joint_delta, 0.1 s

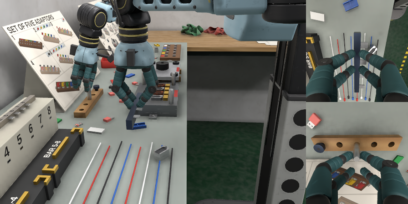R joints 79 -8 -92 48 71 -75 -31, 575 69 69, 24 0 -97, 0 100 0, 12, tips 19 -15 131, 19 14 131, -19 14 131, -19 -12 131. L joints 80 91 -84 129 87 -87 38, 355 349 135, 0 0 -100, -100 1 0, 5, tips 18 11 130, 19 -11 130, -19 -11 130, -19 11 130. Torso joints 739. Base. Camera 250 968 392, 10 -92 -39, -99 -10 -2

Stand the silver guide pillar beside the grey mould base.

R500501500501500500500488t500509496i500486492m500487493r500515493 L501500501501500498501495t500477488i500538471m500538470r500463473 B500500500
